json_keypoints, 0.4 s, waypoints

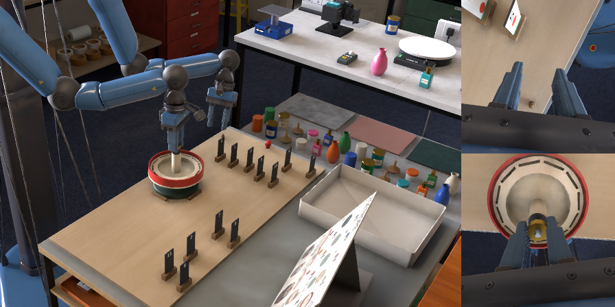R 504 120 167, 1 1 -100, 26 -97 -1, 25. L 455 391 103, 9 -33 -94, -97 -26 0, 41. Base. Camera 1454 -961 1066, -48 69 -54, 80 60 6
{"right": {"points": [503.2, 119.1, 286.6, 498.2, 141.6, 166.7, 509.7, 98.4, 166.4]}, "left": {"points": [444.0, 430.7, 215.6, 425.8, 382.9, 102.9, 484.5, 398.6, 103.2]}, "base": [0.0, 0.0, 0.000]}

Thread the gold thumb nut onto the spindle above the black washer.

{"right": {"points": [502.9, 118.6, 281.5, 501.2, 129.4, 161.5, 506.5, 109.8, 161.4]}, "left": {"points": [443.8, 430.6, 215.8, 425.6, 382.8, 103.0, 484.3, 398.5, 103.3]}, "base": [0.2, 0.0, 0.000]}
